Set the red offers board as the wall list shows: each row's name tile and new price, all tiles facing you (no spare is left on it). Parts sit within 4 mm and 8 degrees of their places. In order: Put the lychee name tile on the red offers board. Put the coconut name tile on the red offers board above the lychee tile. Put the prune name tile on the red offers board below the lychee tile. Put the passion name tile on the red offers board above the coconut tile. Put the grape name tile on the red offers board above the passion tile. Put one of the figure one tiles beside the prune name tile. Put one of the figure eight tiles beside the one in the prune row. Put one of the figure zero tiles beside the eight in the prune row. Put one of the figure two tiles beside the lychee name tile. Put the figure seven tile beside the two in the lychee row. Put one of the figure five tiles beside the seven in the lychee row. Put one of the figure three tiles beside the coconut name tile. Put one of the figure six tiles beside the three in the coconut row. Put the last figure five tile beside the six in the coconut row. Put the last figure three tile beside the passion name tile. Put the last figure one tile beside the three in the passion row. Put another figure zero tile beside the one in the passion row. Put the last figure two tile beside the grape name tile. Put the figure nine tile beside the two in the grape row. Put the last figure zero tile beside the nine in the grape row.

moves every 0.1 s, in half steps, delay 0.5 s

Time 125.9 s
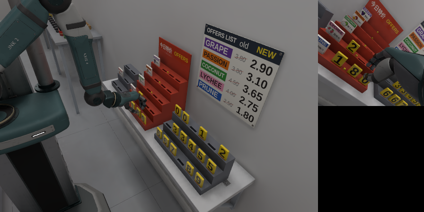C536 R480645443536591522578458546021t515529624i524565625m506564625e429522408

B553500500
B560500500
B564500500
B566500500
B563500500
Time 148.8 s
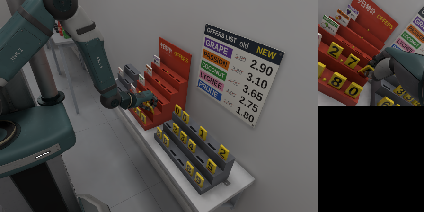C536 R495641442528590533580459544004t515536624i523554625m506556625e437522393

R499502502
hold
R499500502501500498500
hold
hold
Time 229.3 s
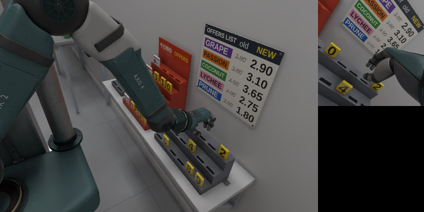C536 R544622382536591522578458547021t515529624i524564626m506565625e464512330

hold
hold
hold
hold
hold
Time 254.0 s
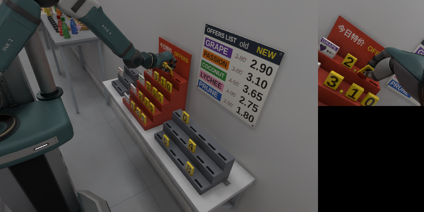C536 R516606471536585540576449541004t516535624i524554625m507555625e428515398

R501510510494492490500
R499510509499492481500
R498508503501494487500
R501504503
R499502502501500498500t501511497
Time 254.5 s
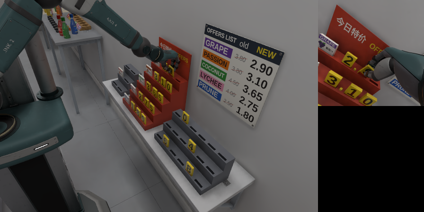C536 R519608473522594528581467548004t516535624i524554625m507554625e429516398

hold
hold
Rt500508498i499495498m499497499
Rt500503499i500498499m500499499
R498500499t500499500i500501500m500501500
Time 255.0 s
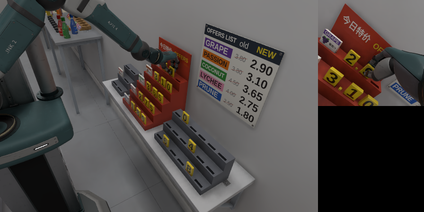C536 R519609474529592528576461552004t517535624i524555626m507554625e430518399

R498498499t500497500i500503500m500503500
R498486499t500495500i500505500m500505500
R497472501t499492500i501511500m500509500
R496460500t499496500i499508500
R494458494t499499500i499504500
R483472474498500499500
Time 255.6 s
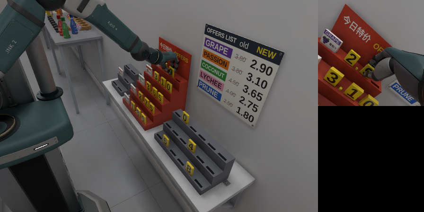C536 R519610474529592528576460552006t516534625i525556626m506555625e430518399

R472492453498502496500
R467518434498504496500
R468540424498506496500
R470556420497506498500
R474560422498506496500
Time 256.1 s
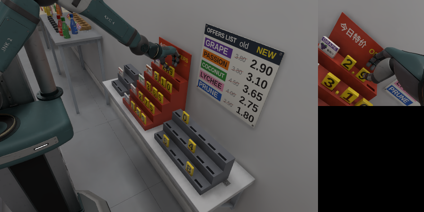C536 R518602473529591528576460551022t515528625i524565626m506564625e427514397

R479560428498506496500
R488558437497506498500
R496546456498506499500
R500534472498504499500
R502518485
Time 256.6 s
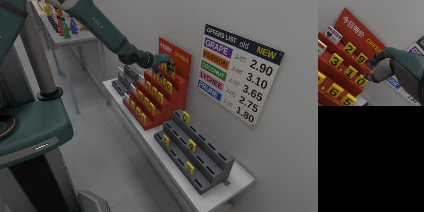C536 R511608457533591525576459550021t515529625i524565626m506565625e423509391

hold
hold
hold
hold
B505500500
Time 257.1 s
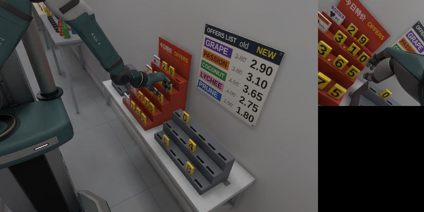C536 R508621443536591522578458547021t515529625i524565626m506565625e428511390

B517500500
B533500500
B547500500
B555500500
B555500500
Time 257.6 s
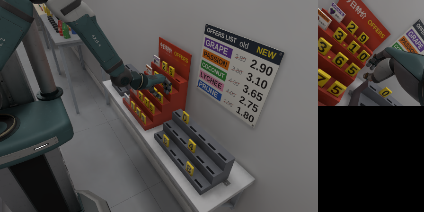C536 R508622442536591522578458547021t515529625i524565626m506565625e428512390

B549500500
B538500500
B523500500
hold
hold
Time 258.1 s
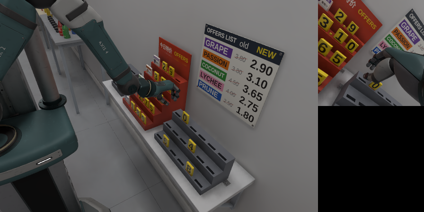C536 R517622427536591522578458547021t515529625i524565626m506565625e437512375

hold
hold
hold
hold
hold
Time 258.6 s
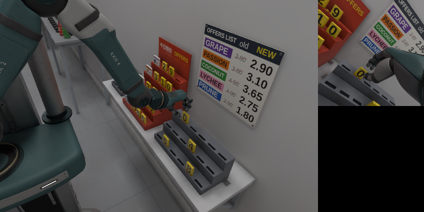C536 R526622412536591522578458547021t515529625i524565626m506565625e446512360

hold
R514506508
R526514515
R528528516
R519536511
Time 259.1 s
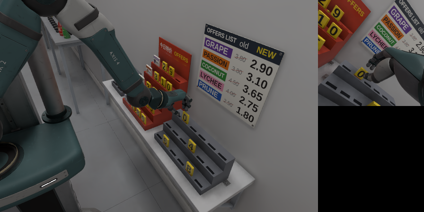C536 R526622413536591522578458547021t515529625i524565626m506565625e446512360

R509538505
R502534501
R500522500
R500508500
hold
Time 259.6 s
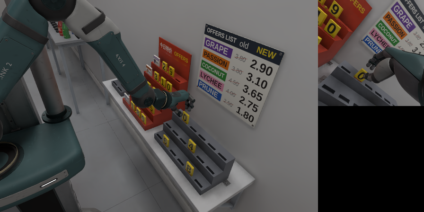C536 R530625415536591522578458547021t515529625i524565626m506565625e449515362

hold
Rt500507500i500494500m500496501
hold
Ri500494500m500495500
Rt500506500i500493500m500494500
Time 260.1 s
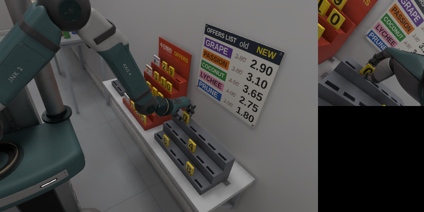C536 R531632416536591522578458547021t515529625i524565626m506565625e454520365

Rt500505500i500494500m500494500
Rt500500499i500496500m500494500
Rt500505499i499496499m500498499
Rt501510497i499495498m500498498
Rt501514495i499494497m500497497
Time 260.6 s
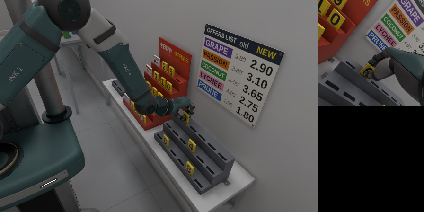C536 R531632416536591522578458547009t515535625i524559626m506560626e454520365

Rt501514495
R500492500
R500480500t501512496m499496498
R497472498i498493498
R493468496
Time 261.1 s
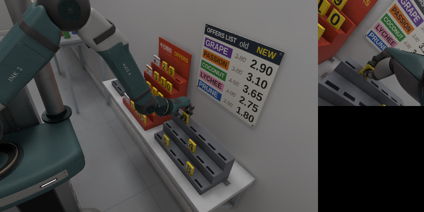C536 R531632416536591522578458547005t515536625i524556626m507556625e454520365

R480472491503502499500
R462482482507502500500
R454478496509502501500
R456462528513498501500
R463452552513494501500
R467452557512494503500
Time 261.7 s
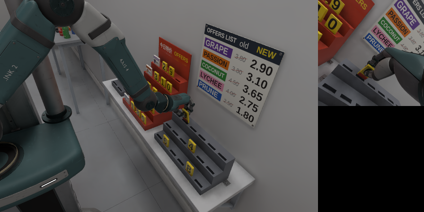C536 R530627415536591522578458547004t515537624i524555626m506556625e451517363

R478464550511494502500
R488480541509496501500
R496494528
R499498513502498501500
hold
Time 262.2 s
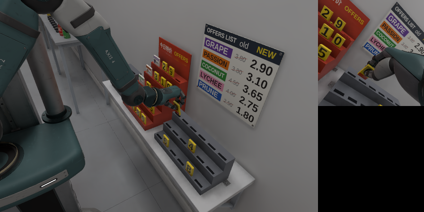C536 R520618419536588530577454543004t515537624i524555626m506556625e443510362

hold
hold
B495500500
B483500500
B467500500
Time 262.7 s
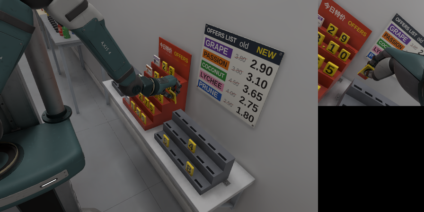C536 R517613428534587537577452543004t515537624i524555626m506556625e440509363

B456500500
R498500503 B453500500
B460500500
B475500500
hold
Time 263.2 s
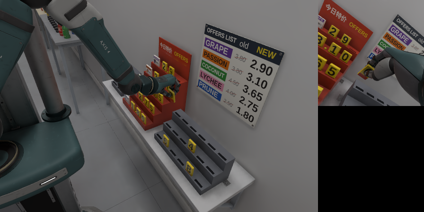C536 R515613431534587537577452543004t515537624i524555626m506556625e439509365

hold
hold
hold
hold
hold
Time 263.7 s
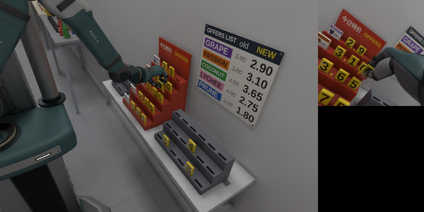C536 R505613449534587537576452543004t515537624i524555626m506556625e428509383

hold
hold
R504488505
R511472509501500498500
R519452516504500498500
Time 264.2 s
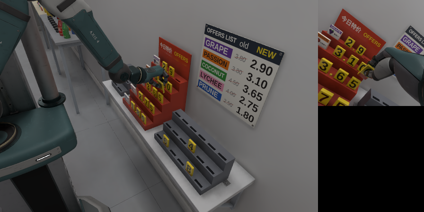C536 R505613448534587537576452543004t515537624i524555626m506556625e428509383

R526440522505500496500
R544436532506500494500
R557444540506500494500
R564470544506502497500t502512496m500497499
R560500540506502497500
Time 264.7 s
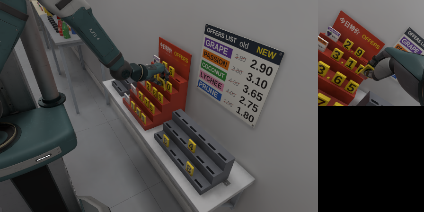C536 R507610449534586537576451543004t515537624i524555626m506556625e427508382

R541528524505502496500
R520540509503500495500
R503536502502500497500
R498524499
R497514498
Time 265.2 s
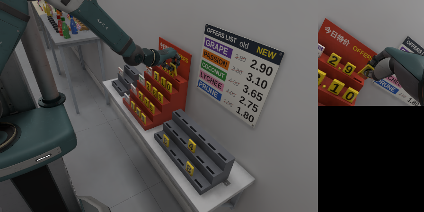C536 R520597459537583541575447539004t515537624i524555626m506557625e428509383

R495510497
R493506496
R491504495
R491502495
R493502496
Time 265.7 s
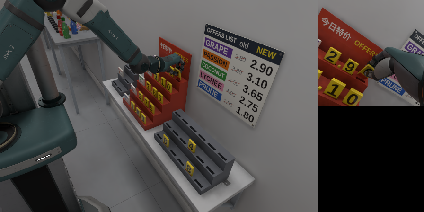C536 R524605461540581543574444538004t515537624i524555626m506557625e435516388

R499502497496500507500
R505500499492502514500
R510498499490502517500
R512498500489502519500
R511500504486500520500
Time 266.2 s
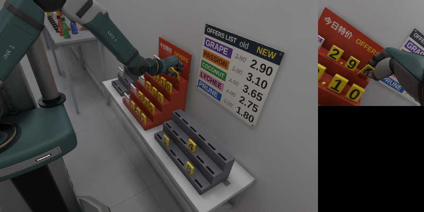C536 R522606460540581543574444538004t515537624i524555626m506557625e435516388

R512502507483500520500
R508506509483496513500
R506508510487494502500
R503512511493492489500
R501512510499490481500
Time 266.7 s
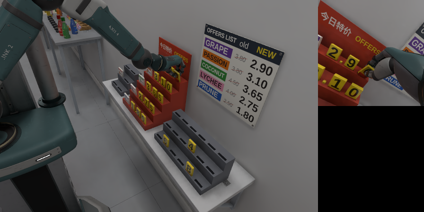C536 R524607460529589536581457541004t515537624i524555626m506557625e434515387

R500508504499494486500i498492497
hold
R500500500501500498500
hold
hold
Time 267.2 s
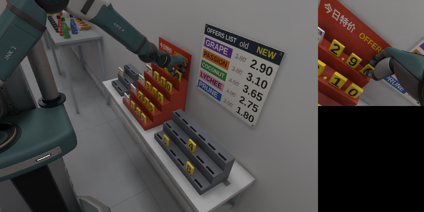C536 R526609462525593527579464549004t516537624i524556626m506556625e436517388

Rt501509497i499494497m500498499
R499500502t500503499i500498499m500499500
Rt500499500i500501500m500501500
R497498501t500497500i500503500m500503500
R498488499t500495500i500505500m500505500
R498474499t500492500i500510500m500508500
R498462499t499494500i499507500m500505500
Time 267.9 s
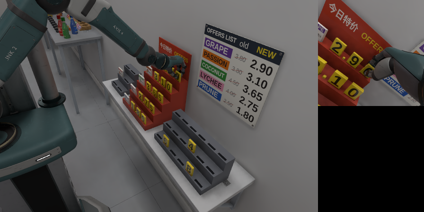C536 R525610462529592528577461550004t516537624i524556626m506556625e436517389

R496458495t499497500i499503499m500503500
R491462476498502499500
R488468454498502496500
R485472431496504495500
R486472418496506495500
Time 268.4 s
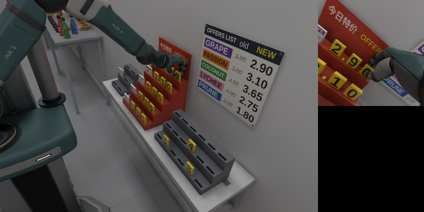C536 R525607462529592528577460550015t516532624i525562626m506561625e435516388

R489472420496508495500
R491476428496506495500
R494482443498506496500
R497488461498504499500
R499494478
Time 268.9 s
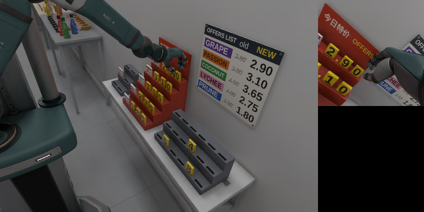C536 R523598454532591526577459550021t515529624i524565625m506564625e429509382

hold
hold
R502500501500500500500
R500500500t500499500i500501500m500502500
R493500496t500487500i500513500m500513500
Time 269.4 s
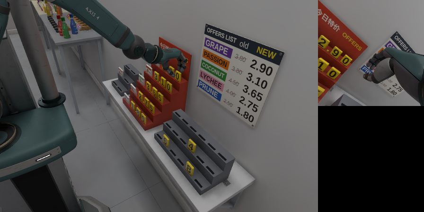C536 R521592437536591522578458546021t515529624i524565625m506564625e422503373

R481498489t500475500i500524500m500524500
R467498481t500466500i500534500m500532500
R457500475t500472499i500527500m500529500
R452500472t500482498m500520499
R450500471t500491498i500507498
